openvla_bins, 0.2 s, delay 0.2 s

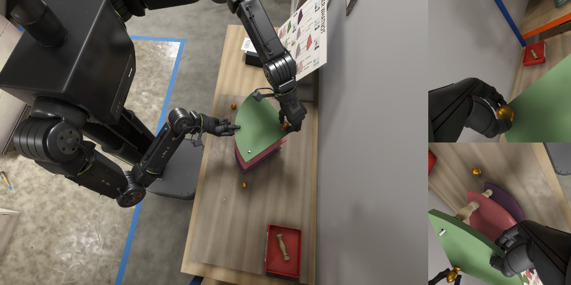R 82 -50 763, 99 -11 -8, 11 26 96, 7, tips 13 31 103, 20 50 105, 5 51 105, -9 36 47, -18 35 43. L 237 -58 722, 8 33 94, -59 -74 31, 19, tips 13 -23 104, 20 -55 106, 5 -54 105, -9 -35 47, -18 -35 43. Base. Camera 941, -8 -34 -94

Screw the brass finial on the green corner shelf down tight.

128 128 128 128 128 128 0 128 128 128 128 128 128 128 128 128 128 128 128 128 128 128 128 128 128 132 140 162 12 128 128 128 129 129 128 128 127 129 128 128 128 128 128 128 128 128 128
